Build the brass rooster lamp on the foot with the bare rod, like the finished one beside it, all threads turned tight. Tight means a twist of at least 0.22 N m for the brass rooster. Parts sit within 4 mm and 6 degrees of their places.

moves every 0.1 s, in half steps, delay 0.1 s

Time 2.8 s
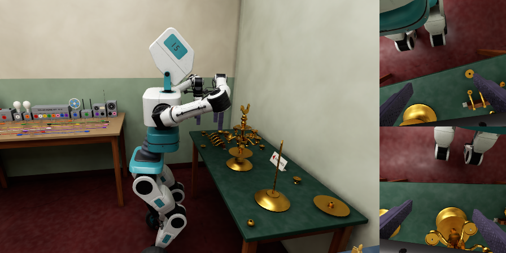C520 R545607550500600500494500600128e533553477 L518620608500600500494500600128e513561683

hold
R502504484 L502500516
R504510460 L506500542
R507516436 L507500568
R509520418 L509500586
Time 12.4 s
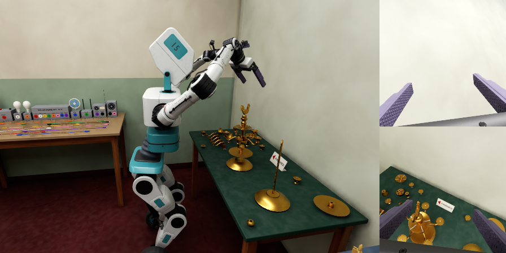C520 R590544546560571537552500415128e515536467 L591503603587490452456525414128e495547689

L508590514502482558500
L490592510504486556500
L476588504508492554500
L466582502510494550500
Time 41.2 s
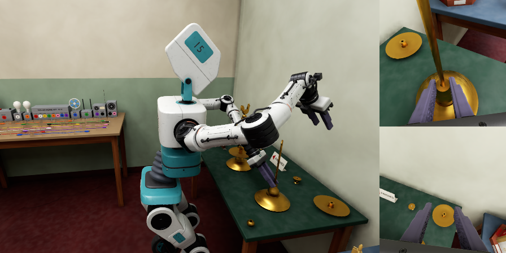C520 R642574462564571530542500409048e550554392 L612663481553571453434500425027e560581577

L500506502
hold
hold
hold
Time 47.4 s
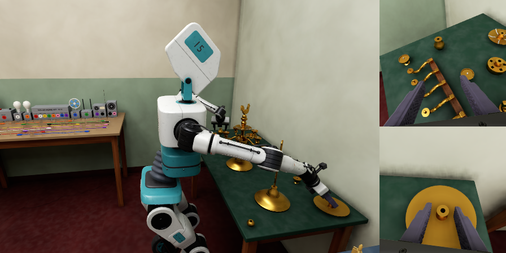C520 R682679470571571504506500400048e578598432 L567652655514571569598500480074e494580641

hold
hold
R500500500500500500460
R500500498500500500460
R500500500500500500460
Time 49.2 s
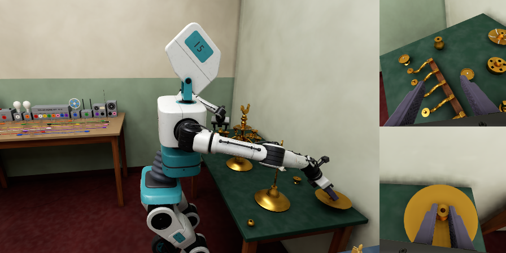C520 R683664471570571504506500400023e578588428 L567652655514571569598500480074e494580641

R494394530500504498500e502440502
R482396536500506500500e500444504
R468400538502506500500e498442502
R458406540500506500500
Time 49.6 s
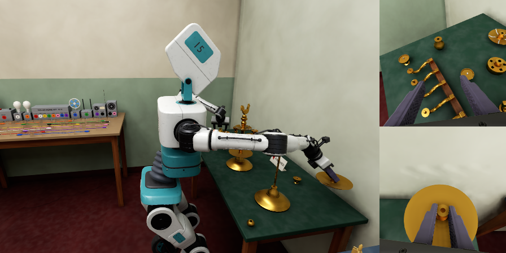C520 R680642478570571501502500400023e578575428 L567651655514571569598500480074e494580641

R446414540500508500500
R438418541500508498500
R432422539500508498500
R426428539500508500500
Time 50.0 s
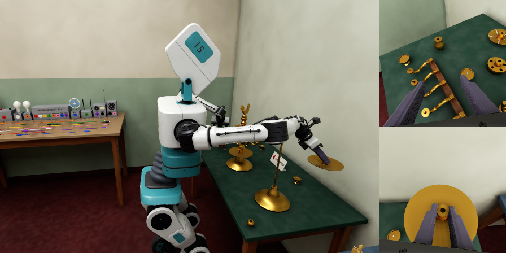C520 R668623487571571497497500400023e576564429 L567651655514571569598500480074e494580642

R422432539500508500500
R420436539500508500500
R418438539502508500500e488452520
R416440539502508500500e486450526
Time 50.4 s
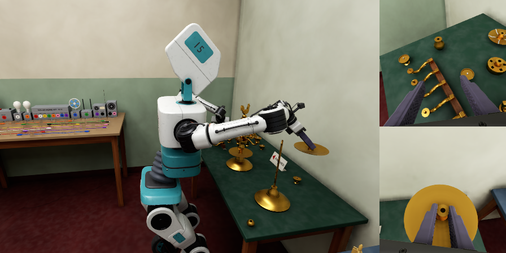C520 R651609495570571493491500400023e573554431 L567652655514571569598500480074e494580642

R414442539500508500500
R412444539500508500500
R414444537500508500500
R416448537500508500500
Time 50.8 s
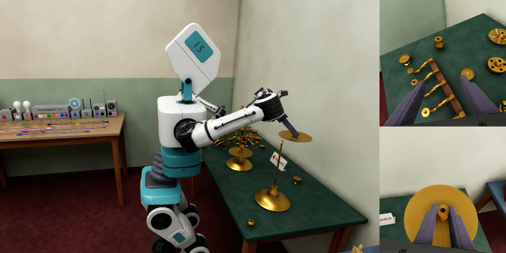C520 R632597503570571489485500401023e570545438 L567652655514571569598500480074e494580641

R428458531500508500500
R446468524
R472482512
R492494504
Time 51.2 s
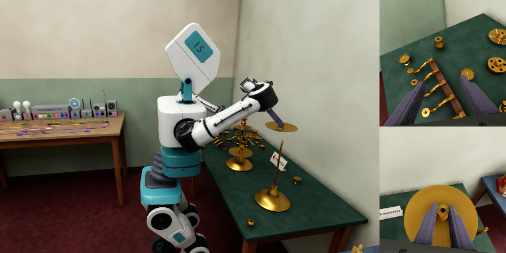C520 R618588509569571486481500402023e567540443 L567652655514571569598500480074e494580641

hold
hold
R494500478e494494480
R490500456e492494456
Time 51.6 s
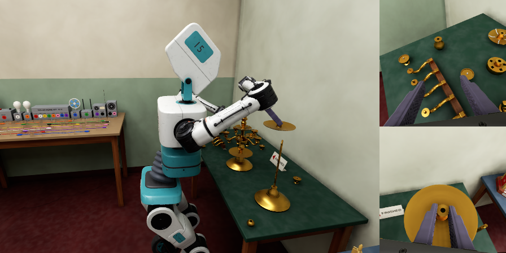C520 R618588509569571486481500402023e567540442 L567652655514571569598500480074e494580642

R488498442e492498444 L500498500
R487498438e490500440
R487500438500502500500e488502440
R487500438e486506442
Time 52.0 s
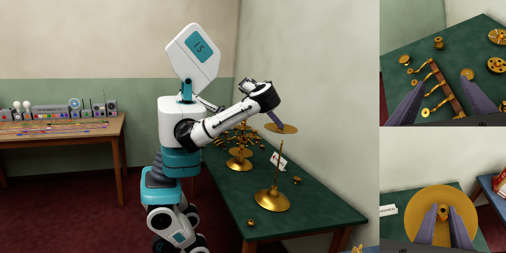C520 R615589496569571487481500402023e565540428 L567651655514571569598500480074e494580642

R486502440e484508442
R488502444e484508446
R490508458
R494514474
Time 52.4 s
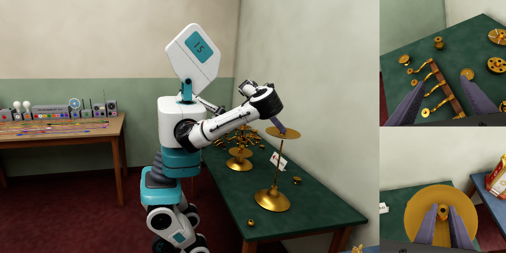C520 R613590483569571486480500402023e562542417 L567651655514571569598500480074e494580642

R496516490
R498514498
R500514500
R500516500
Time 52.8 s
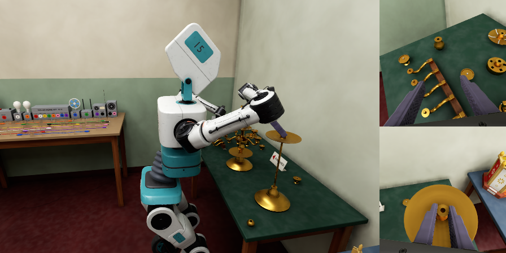C520 R612593481569571486480500402023e562544416 L567651655514571569598500480074e494580641

R500522500
R498534500
R498558500
R500578500
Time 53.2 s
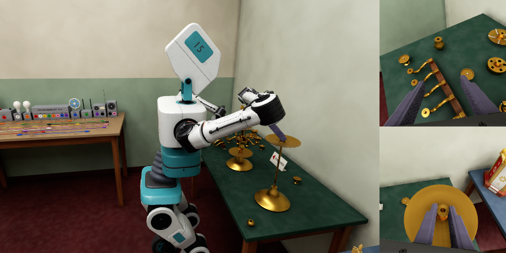C520 R612600481569571486480500402023e565547416 L567651655514571569598500480074e494580641

R500594500e522534510
R498602502e524536514
R498604500e526542516
R498604500
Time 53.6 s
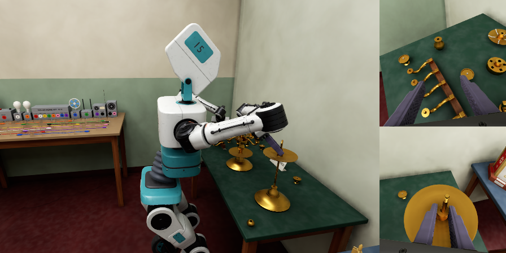C520 R612621481569571486480500402023e570556419 L567651655514571569598500480074e494580642

R498602500
R498602500
R498600500
R498592500
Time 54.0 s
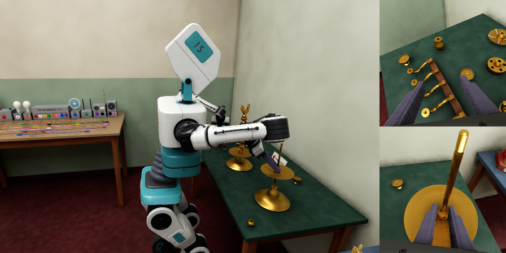C520 R612644481569571486480500402023e575568423 L567651655514571569598500480074e494580642

R500570500
R498548500500500500525
R498524500
hold
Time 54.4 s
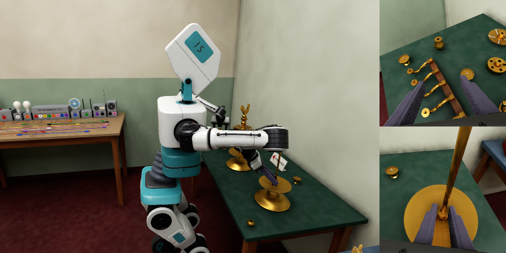C520 R612659481569571486480500402024e577576426 L567651655514571569598500480074e494580641

R500500500
hold
hold
hold
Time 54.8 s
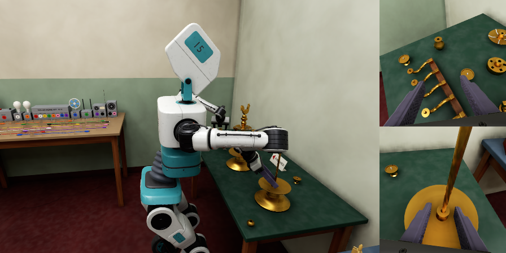C520 R612659481569571486480500402048e577576426 L567652655514571569598500480074e494580641

R480480498500502500500 L506506528
R462462494500504500540e498472500 L512512558
R454458480500512500540 L515516580
R456470458498520500540 L519518592
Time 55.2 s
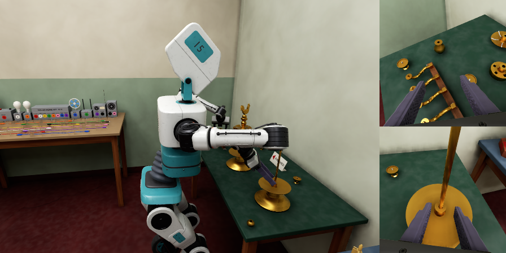C520 R606652479569571483476501403051e577571425 L569654666514571569598500481074e493580642

R463486428498530500540 L521520600
R469498406500538500500 L519518600
R477508394500542500500 L517514600
R483512390498542500500 L517512600
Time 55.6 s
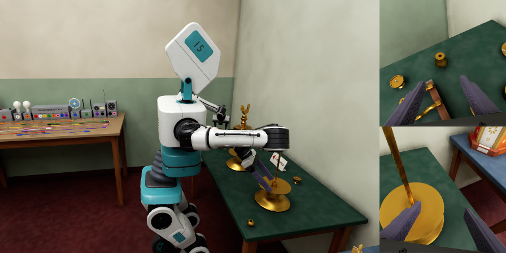C520 R599651461562571466452501413091e574573417 L573658688513571569598500481074e494581642

R485512390498540500500 L517514596
R487510390498538500500 L515514586
R489508390498536500500e461500436 L512520560
R489506392498536500500 L508526534
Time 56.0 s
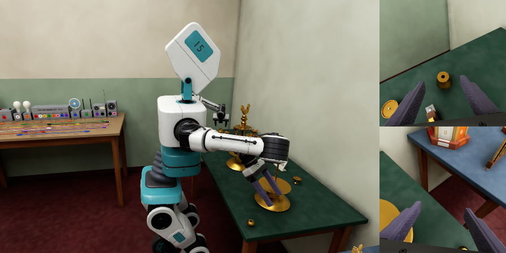C520 R596653436550570449429500430091e567574403 L576661706513571569598500481074e500583640

R487504394498536500500 L504520514
R485504392498536500500
R481506392500536500500
R481510394500536498500
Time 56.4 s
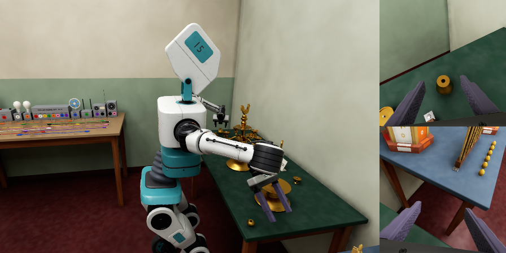C520 R592655413534570438412500452091e554576388 L576664707514571569598500480074e502584640

R479510396500536500500e440508452 L500500500
R477512396500538500500
R477514400500536500500
R475516408500534500500e446524468
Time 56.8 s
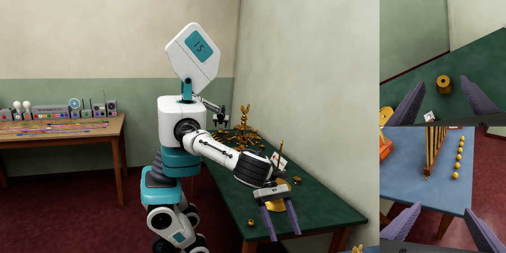C520 R588657390516571431403500478091e541579378 L576664707514571569598500480074e502584640

R479512426500528500500
R484508448500520500500
R494504474
hold
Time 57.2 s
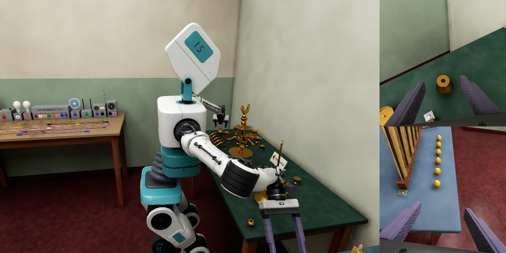C520 R584660378505571430400500493091e534582375 L576664707514571569598500480074e502584640

hold
hold
L502526510
L504550520
L506562524
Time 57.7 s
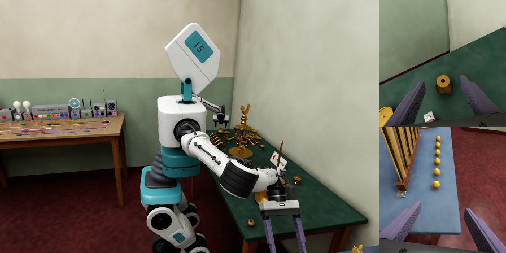C520 R584660378505571430400500493091e534582375 L576668709514571569598500480074e505587639

L506558522
L504546516
L504532512
L502516506
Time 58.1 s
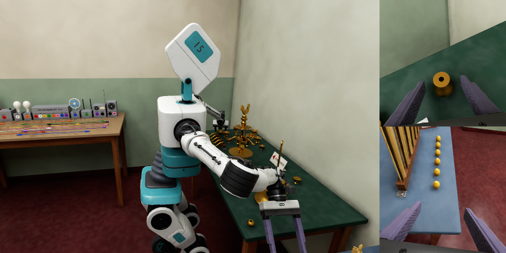C520 R584659378505571430400500492091e534582375 L577679713514571569598500480074e512593636

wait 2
L500500500500500500460
L500500500500500500460
L500500500500500500460
hold
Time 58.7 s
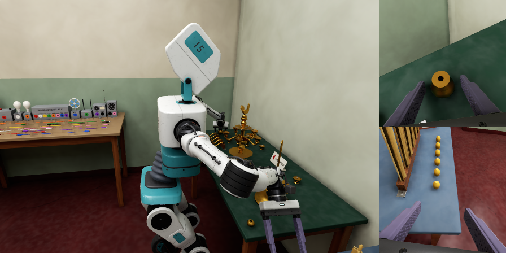C520 R584659378505571430400500493091e534582375 L578680714514571569598500480074e512593636

hold
L500500500500500500460
L500500500500500500490
L500500500500500500490
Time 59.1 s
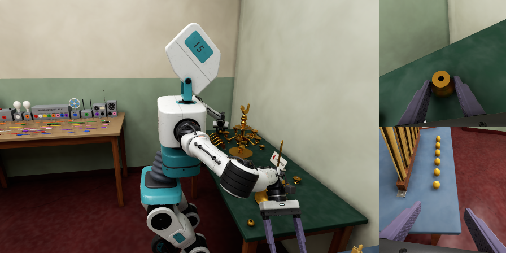C520 R584659378505571430400500493091e534582375 L578680714514571569598500480048e512593636

L500500500500500500490
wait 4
L500482500500502500500
L502462496
L510436486500506500500
L518418472500512500500
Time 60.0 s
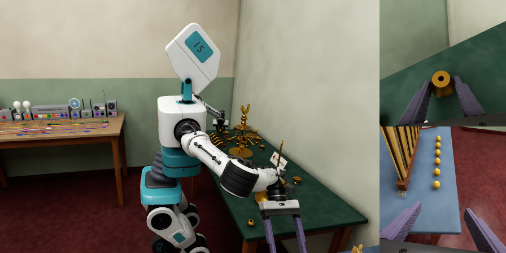C520 R584659378505571430400500493091e534582375 L578673712515571569598500478048e508589638

L526408458500518500500e452458518
L532408448500522500500e454464510
L534412440500526500500e458470508
L537414436500526500500e462482508
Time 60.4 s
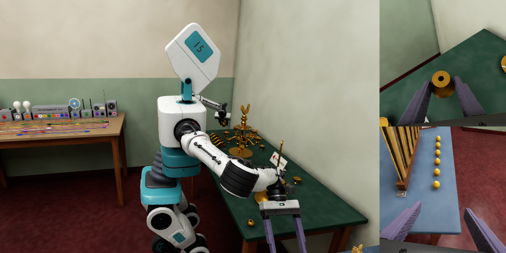C520 R584659378505571430400500493091e535582375 L585654702526571566593500463048e498581641

L537418432500526500500e466486504
L539420430500528500500
L539422426500528498500
L539422422500528498500
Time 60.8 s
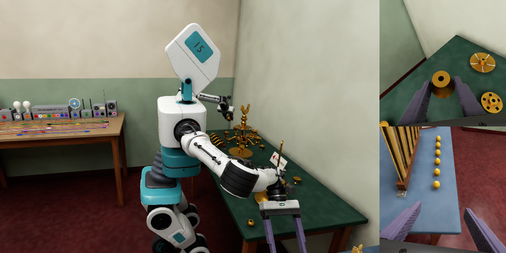C520 R584659378505571430400500493091e534582375 L593636686539571559583500445048e492579642

L537426420500530500500
L537428418500530500500
L535432416500528500500
L535434412500528500500
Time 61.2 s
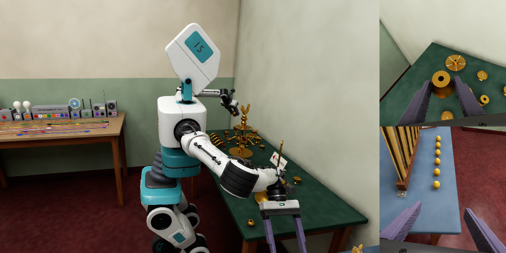C520 R584659378505571430400500493091e534582375 L600621669551571549569500428048e491577642

L533436410500528500500
L531438408500528500500e512476496
L529440406500528498500e516472494
L529444404500528498500
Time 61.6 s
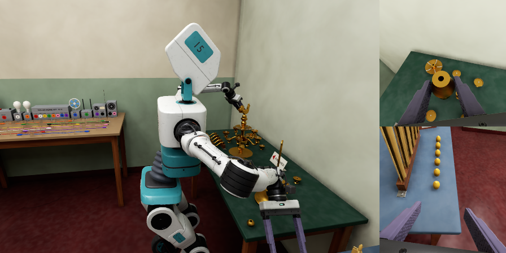C520 R584659378505571430400500493091e535582375 L607607649560571537553500415048e494572641

L527450402500528500500
L525452400500526500500
L523454396500526500500
L521458396500526500500
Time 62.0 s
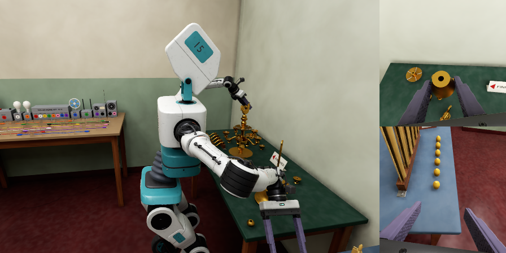C520 R584659378505571430400500493091e534582375 L612597627566571525534500406048e500567639

L519462394500526500500e532470484
L519466392498526498500e530468482
L517468392498526498500
L515472392500526500500
